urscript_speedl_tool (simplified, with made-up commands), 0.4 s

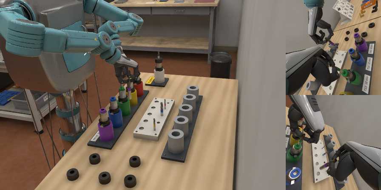R -84 469 986, 0 100 0, 90 0 44, 3, tips 18 34 106, 18 58 108, 6 45 63. L -128 495 1109, 0 100 0, -59 0 80, 0, tips 18 -35 106, 19 -55 108, 6 -45 63. Base. Camera 702, -3 47 88, 100 6 0

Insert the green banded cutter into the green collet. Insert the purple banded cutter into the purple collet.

right: speedl(in_tool([-0.005, -0.090, 0.001, 0.00, 0.00, 0.00]), a=5)
right: rq_move(255)
right: set_thumb([0.000, 0.000, 0.000])
right: set_index([0.000, 0.000, 0.000])
right: set_middle([0.000, 0.000, 0.000])
left: speedl(in_tool([-0.003, 0.012, 0.040, 0.00, 0.00, 0.00]), a=5)
left: rq_move(255)
left: set_thumb([0.000, 0.000, 0.000])
left: set_index([0.000, 0.000, 0.000])
left: set_middle([0.000, 0.000, 0.000])
set_base([0.000, 0.000, 0.000])
